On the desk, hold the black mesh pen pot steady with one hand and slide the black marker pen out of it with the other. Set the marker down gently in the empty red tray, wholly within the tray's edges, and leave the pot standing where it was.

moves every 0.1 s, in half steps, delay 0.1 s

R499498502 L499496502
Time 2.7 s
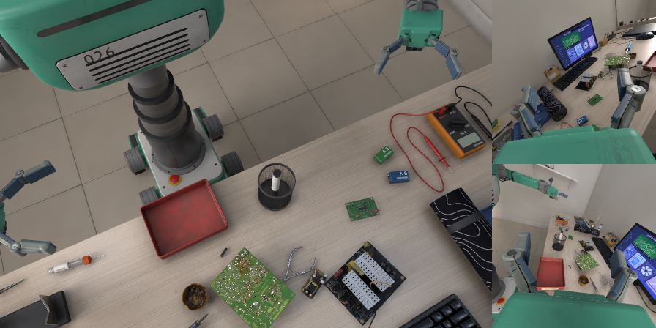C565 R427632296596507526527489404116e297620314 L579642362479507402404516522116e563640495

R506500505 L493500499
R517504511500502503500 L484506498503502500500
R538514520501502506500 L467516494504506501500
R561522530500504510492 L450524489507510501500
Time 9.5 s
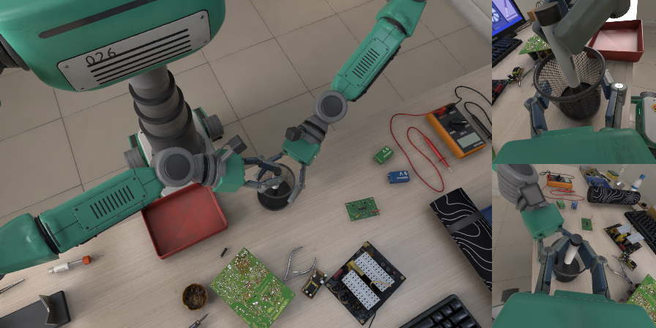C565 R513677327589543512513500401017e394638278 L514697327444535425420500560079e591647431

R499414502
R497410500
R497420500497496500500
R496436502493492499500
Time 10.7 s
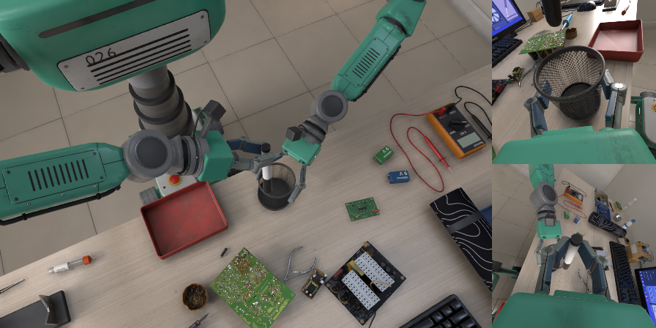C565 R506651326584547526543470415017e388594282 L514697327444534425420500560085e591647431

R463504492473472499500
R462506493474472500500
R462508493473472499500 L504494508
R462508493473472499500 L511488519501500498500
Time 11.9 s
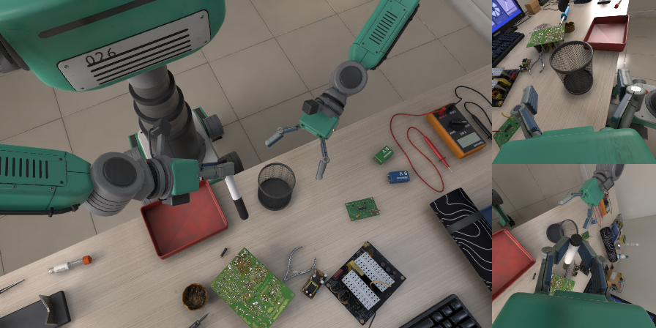C565 R488657321568562539573439468017e382574292 L524689340445543429421501561116e592627442

R484506495488490499500 L513476516511504493500
R484504498490490500500 L515476517511504493500
R483504499490488500500 L515478520510504490500
R478508495484484500500 L517472521513504487500
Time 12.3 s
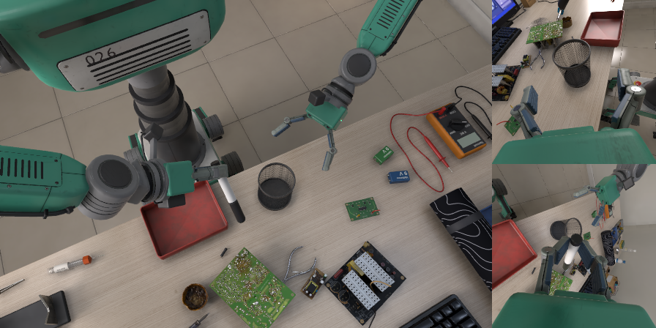C565 R485659320566564539575437479017e381573293 L528684343445551433423500563116e591613442

R469514494477478500500 L521464522520506485500
R462518493474474497500 L518466519518504486500
R461520492474472497500 L513476513511504489500
R463522492473472499500 L505488507507502495500
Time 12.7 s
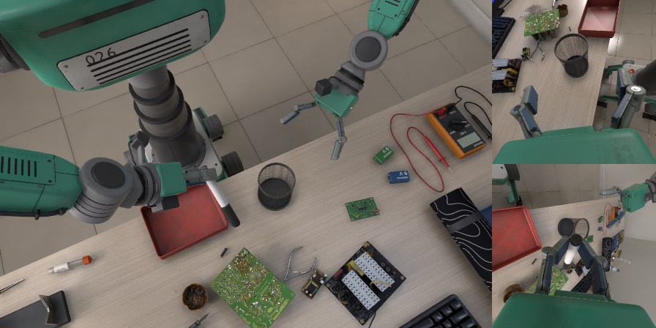C565 R479662319560570539575434502017e380571294 L532679347449562441425500566116e585593440

R466520491472472501500 L503494502
R466520491473472499500 L499496502501500498500
R465522493473472499500
R465524493473474499500
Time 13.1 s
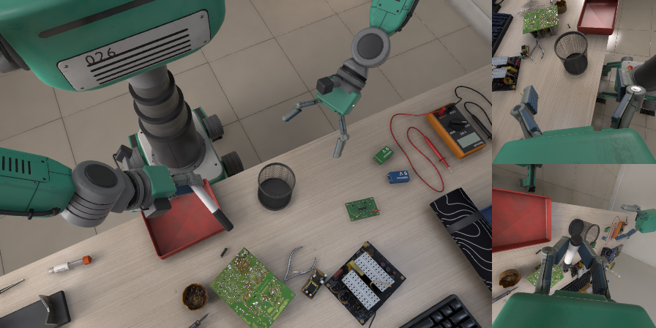C565 R472667317553577536572437530017e380569296 L533678348449564443425500566116e584588439

R465524493473474499500
R468524492473472499500
R468526492473472499500
R469526494473472499500
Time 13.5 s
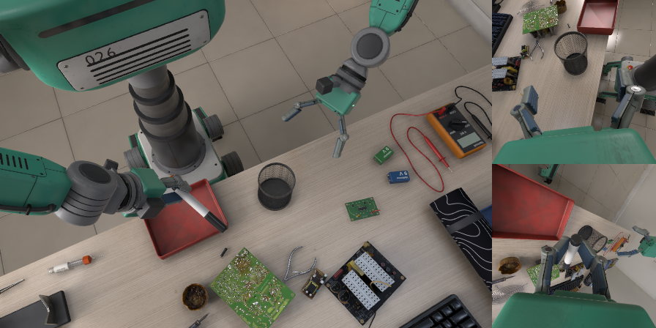C565 R464674315547584529561446558017e381566298 L533678348449564443425500566116e583588439

R469526494473472499500
R471526492473474499500
R472528493473474499500
R474528495473472499500
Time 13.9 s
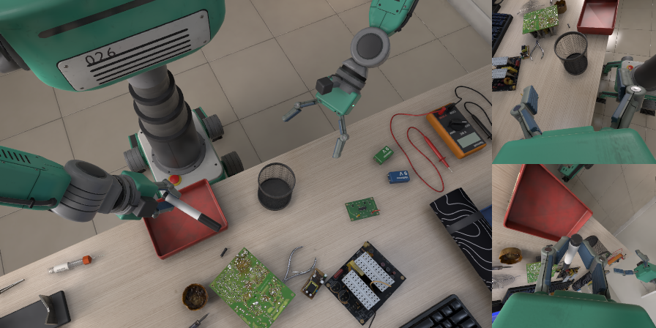C565 R459679313543588522549457576017e383565300 L533678348449564443425500566116e583588439

R475530493473472499500
R477530494473472499500
R478530495473474499500
R481530495473474499500
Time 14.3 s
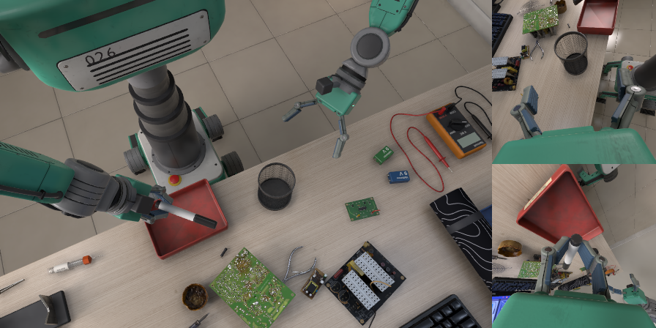C565 R455686312540591513531473591017e389564302 L533678348449564443425500566116e583588439

R482532496473472499500
R487530497474472497500
R488530499476474499500
R493522499480480500500
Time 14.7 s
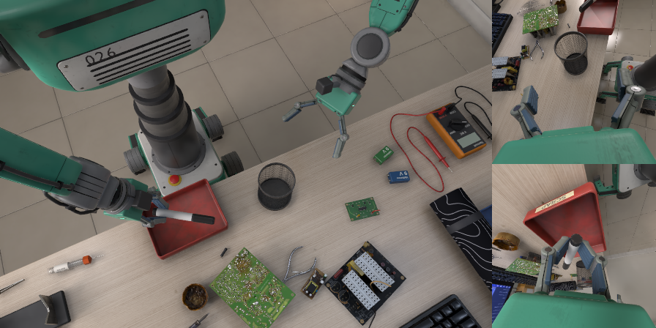C565 R452693311539592504512491599017e400563307 L533678348449564443425500566116e583588439

R497514500486488499500
R497506500493494499500
hold
hold
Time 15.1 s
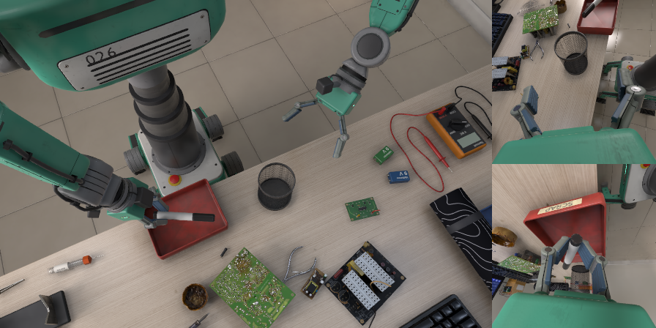C565 R452696311539592499503500600017e410564312 L533678348449564443425500566116e583588439

R497498500
hold
hold
R499498502
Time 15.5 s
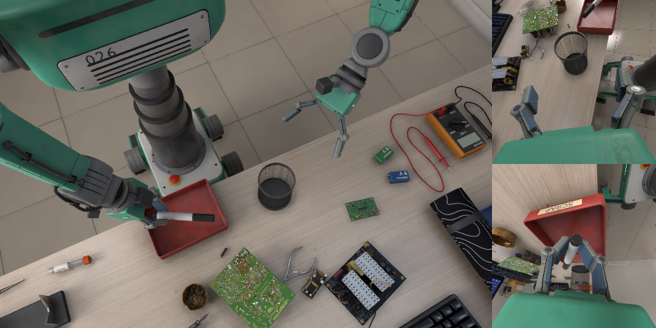C565 R451696311539592499503499600017e410564311 L533678348449564443425500566116e583588439

hold
hold
R497510500498498499500
R497524500
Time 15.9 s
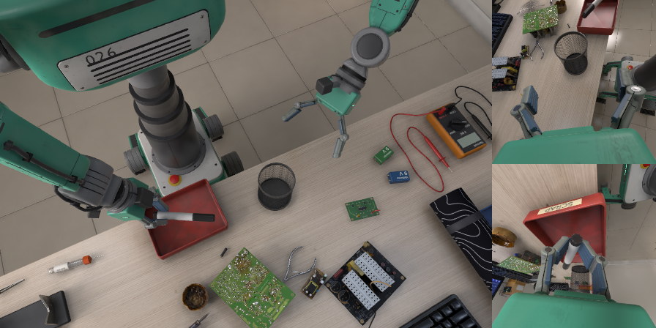C565 R452697311539592499503500600017e410564311 L533678348449564443425500566116e583588439

R497532500
R497534500
R497528500498500499500
R497520500
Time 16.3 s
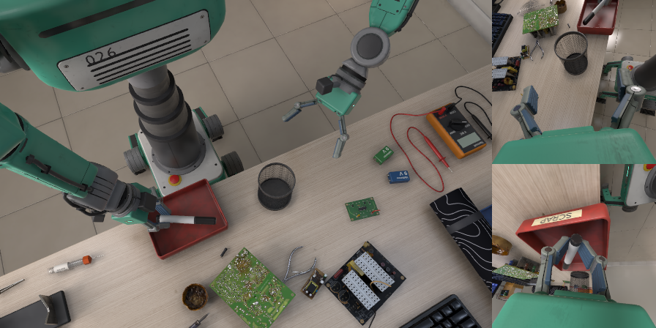C565 R452704311540592499502500600017e415570309 L533678348449564443425500566116e583588439

R497512500
R497506500
hold
hold
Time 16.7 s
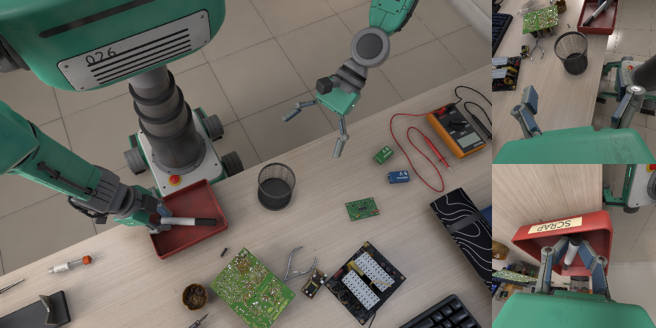C565 R451707311540592499502501600017e418573308 L533678348449564443425500566116e583588439

hold
R497498500500500500513
hold
hold
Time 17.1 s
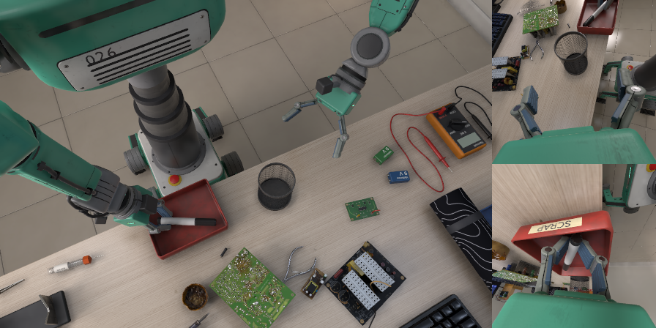C565 R451707311540592499502501600017e418573308 L533678348449564443425500566116e583588439

hold
hold
hold
R499490502
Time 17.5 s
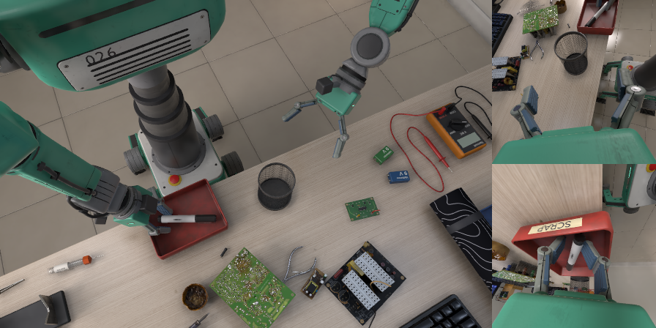C565 R451707311540592499502500600030e418573308 L533678348449564443425500566116e583588439

R499474502
R494448501500500500507
R489420501
R486402502500500500524
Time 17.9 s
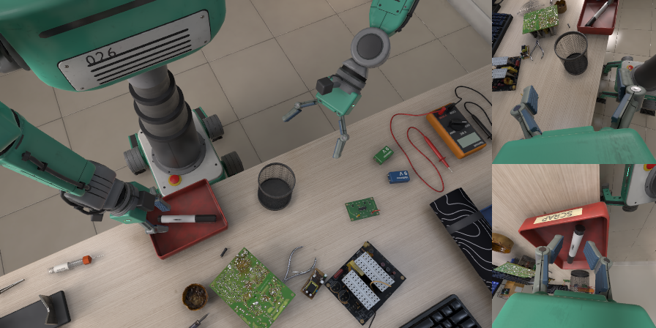C565 R451699311540592498503501600037e414568310 L533678348449564443425500566116e583588439

R480398502
R478414503500500500520
R482440501
R489466501
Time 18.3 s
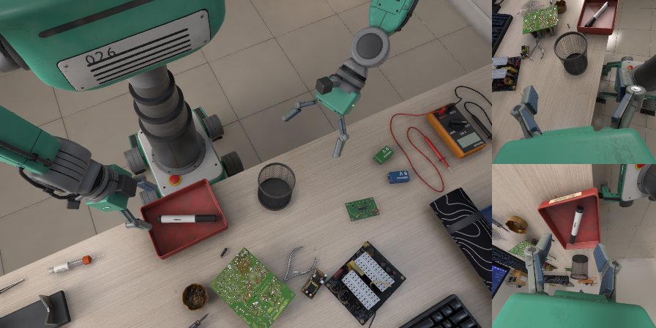C565 R447681311540592498503501600070e395553317 L532678348449564443425500566116e583588439

R494484501
hold
hold
hold
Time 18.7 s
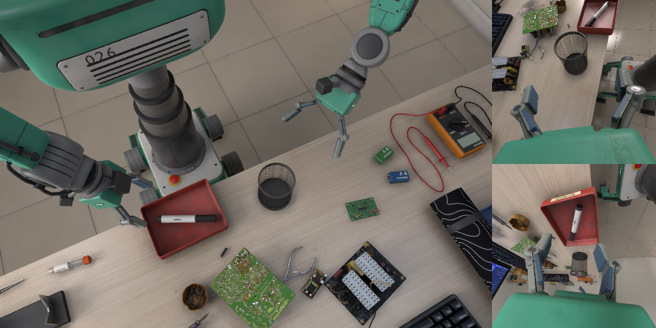C565 R446678311540592498502501600070e390551318 L533678348449564443425500566116e583588439

hold
hold
hold
hold
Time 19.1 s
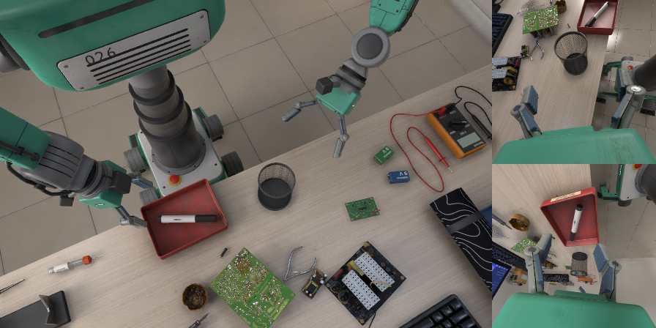C565 R446678311540592498503501600070e390551318 L533678348449564443425500566116e583588439

hold
hold
hold
hold
